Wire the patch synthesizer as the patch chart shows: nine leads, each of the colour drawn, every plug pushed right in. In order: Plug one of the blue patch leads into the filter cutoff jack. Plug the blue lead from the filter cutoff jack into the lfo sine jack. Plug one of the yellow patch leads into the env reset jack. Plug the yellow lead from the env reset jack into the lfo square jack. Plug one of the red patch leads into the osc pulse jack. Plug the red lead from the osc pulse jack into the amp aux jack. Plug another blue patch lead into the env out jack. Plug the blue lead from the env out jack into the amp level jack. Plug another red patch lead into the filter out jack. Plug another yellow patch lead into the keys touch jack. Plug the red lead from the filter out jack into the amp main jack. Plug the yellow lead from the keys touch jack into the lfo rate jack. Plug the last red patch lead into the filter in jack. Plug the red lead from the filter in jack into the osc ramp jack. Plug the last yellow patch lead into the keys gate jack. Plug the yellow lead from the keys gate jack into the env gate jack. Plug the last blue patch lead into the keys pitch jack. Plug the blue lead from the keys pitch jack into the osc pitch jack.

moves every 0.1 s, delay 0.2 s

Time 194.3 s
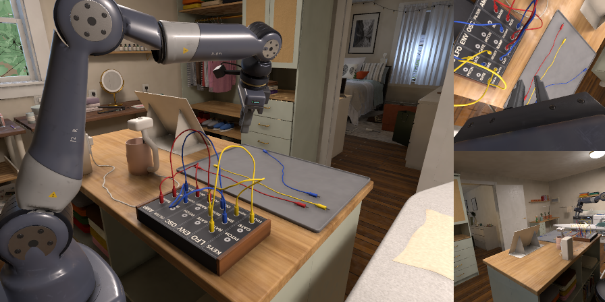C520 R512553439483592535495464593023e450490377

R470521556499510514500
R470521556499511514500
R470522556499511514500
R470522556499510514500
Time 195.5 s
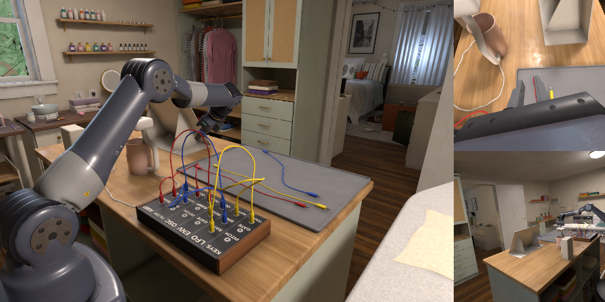C520 R475586510448574543556490583023e460521419

R501545501500506507500
R502533499
R501516499
R501505499
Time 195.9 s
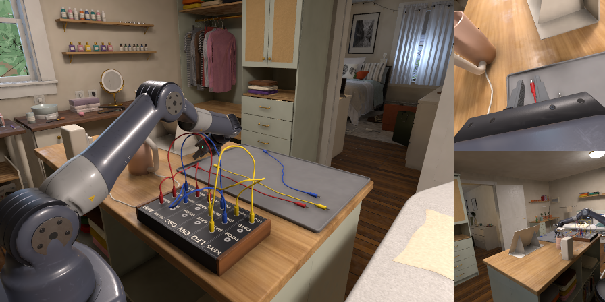C520 R473607514443567548565500576023e463531423

hold
hold
hold
hold
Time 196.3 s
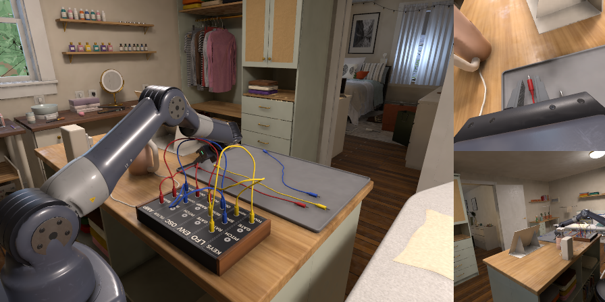C520 R474610515444567548565500576023e463532424

hold
R499498498
hold
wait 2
R500504498
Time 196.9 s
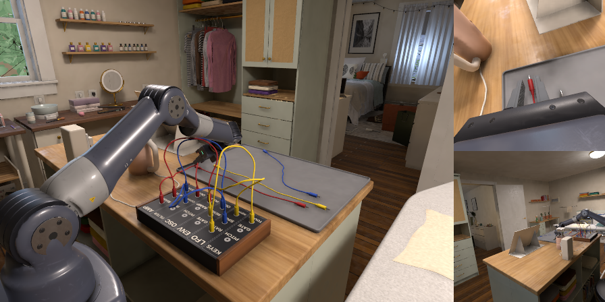C520 R474609514444567548565500576023e463531423

R499509497
R499510498
R500507499
R500506499
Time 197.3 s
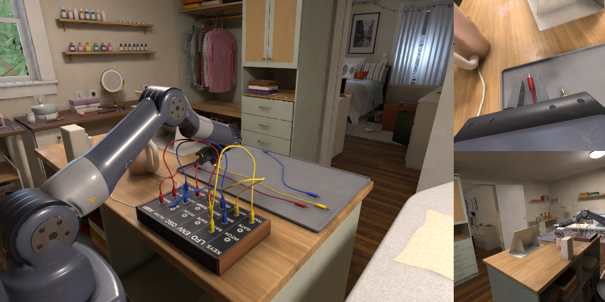C520 R473613514444567548565500576023e464533424

R500504499
R500502499
hold
hold
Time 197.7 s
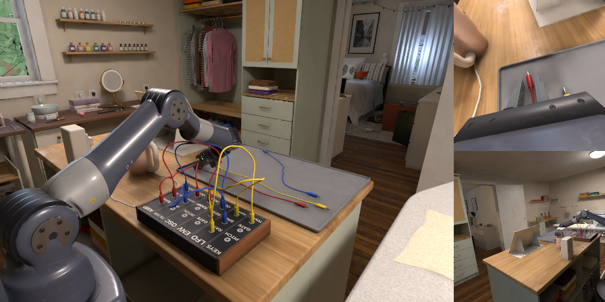C520 R473615514444567548565500576023e464534424

hold
hold
R499500499500500500477
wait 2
R500500499
hold
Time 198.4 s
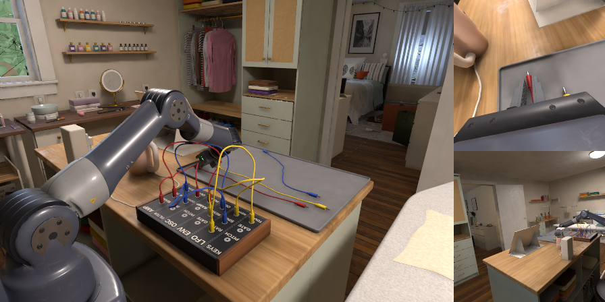C520 R473615514444567548565500576011e464534424

hold
R500492497500500499500
R499479494500499497500
R497464490499495491500
R493456486498489481500
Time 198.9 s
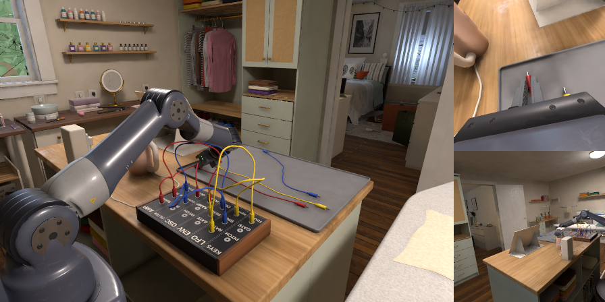C520 R473613513444568548565499576010e463530423

R489453482497485474500
R485452479496484471500
R483454477496484470500
R482455475496484470500
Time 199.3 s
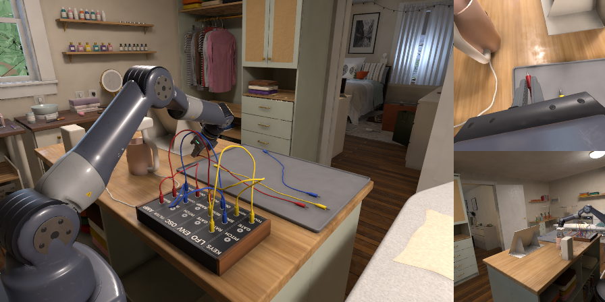C520 R470594507459583538548485586010e451512415

R480461473496483470500
R478473471496483470500
R476489468496484470500
R475505464496484470500
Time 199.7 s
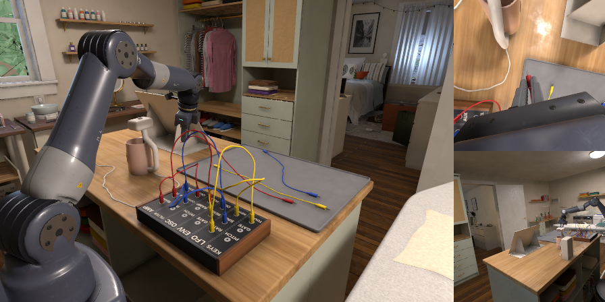C520 R462577497492596527516475595010e434496403

R476517460496484470500
R479521456497484470500
R485520452497484471500
R491516447496484471500
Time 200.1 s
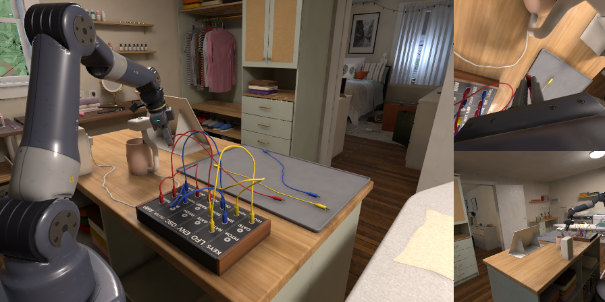C520 R451580481529592524481481596010e421488389

R495514443497487475500
R495513441498492483500
R495513438499496491500
R495513437
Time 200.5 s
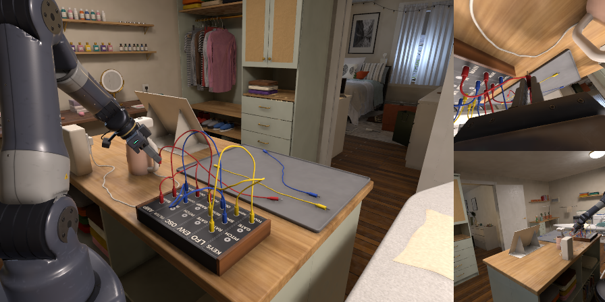C520 R446587458557577530456497590010e416484376

R500513439499500500500
R508513441
R522512453
R540509472
